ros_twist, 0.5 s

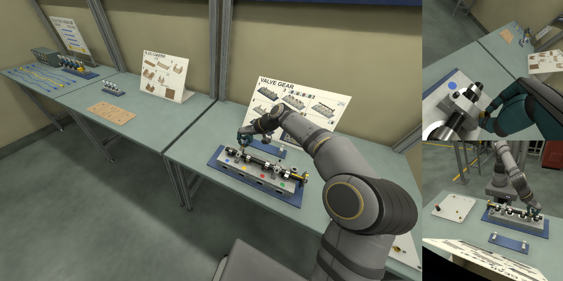R 481 302 109, -1 -1 -100, 10 100 -1, 2, tips 13 28 105, 13 49 105, 5 37 57. Base. Camera 11 198 596, 61 35 -71, 49 -87 0

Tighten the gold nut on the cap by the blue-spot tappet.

twist: {linear: {x: -0.003, y: -0.001, z: -0.002}, angular: {x: -0.02, y: 0.00, z: -1.89}}
gripper: {position: 0.000}
thumb: {thumb_x: 0.001, thumb_y: 0.003, thumb_z: 0.000}
index: {index_x: 0.000, index_y: 0.000, index_z: 0.000}
middle: {middle_x: 0.000, middle_y: 0.000, middle_z: -0.006}
cmd_vel: {linear: {x: 0.000, y: 0.000}, angular: {z: 0.000}}
